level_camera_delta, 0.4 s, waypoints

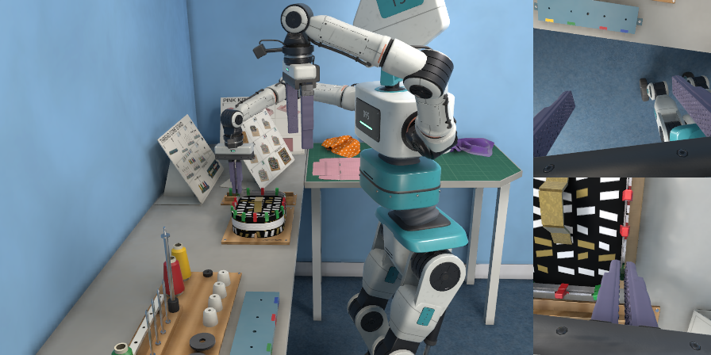R -134 678 1787, 1 100 0, -98 1 17, 7. L 63 327 1197, 0 100 0, -18 0 98, 128. Base. Camera 790, -1 34 94, 100 4 0

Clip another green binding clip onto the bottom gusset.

R499519500500501500493 L500500501 B500500500
